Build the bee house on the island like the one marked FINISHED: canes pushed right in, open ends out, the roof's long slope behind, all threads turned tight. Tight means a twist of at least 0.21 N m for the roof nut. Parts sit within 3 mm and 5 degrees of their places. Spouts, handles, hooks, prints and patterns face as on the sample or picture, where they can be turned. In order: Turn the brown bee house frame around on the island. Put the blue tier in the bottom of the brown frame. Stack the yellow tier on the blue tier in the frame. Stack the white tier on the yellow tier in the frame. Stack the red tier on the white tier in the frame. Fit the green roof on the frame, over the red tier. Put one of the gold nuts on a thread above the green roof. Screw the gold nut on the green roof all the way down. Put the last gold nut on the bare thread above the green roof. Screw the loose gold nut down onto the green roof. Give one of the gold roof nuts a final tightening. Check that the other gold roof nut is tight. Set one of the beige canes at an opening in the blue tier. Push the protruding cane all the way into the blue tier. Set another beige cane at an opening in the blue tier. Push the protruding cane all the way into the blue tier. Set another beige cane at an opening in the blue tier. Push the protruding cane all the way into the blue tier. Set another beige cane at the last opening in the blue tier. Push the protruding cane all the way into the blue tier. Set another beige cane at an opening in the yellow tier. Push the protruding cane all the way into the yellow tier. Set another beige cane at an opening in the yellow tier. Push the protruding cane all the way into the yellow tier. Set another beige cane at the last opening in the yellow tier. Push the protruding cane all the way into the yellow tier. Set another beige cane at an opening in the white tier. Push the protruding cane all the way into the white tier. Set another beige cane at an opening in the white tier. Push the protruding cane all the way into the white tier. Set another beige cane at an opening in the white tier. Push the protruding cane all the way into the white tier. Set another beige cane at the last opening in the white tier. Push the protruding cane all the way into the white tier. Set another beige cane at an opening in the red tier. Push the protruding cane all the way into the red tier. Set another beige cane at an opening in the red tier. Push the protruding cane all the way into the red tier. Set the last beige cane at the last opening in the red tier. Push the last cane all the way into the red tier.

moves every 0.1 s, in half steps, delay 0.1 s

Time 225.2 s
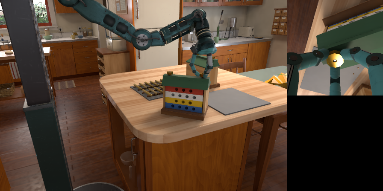C521 R570561475500600500492499600023t500480651i517510651m483510651e506517488

R500498498498558500500m522487486
R500498498498520500500t500514493i482489490m519489489
Rt500516492i480488488m521488487
Rt500515493i481489489m520488488
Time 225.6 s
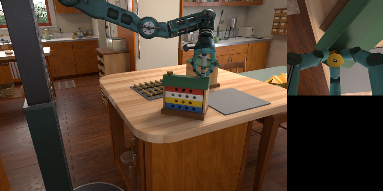C521 R570561474500600500528500596023t500480651i517510651m483510651e510510488

Rt500509496i488493494m513493494
R500496498500492500500t500503499i496497498m504497498
R500496500500480500500t500499500i501500500m499500500
R500498500502448500500t500499500
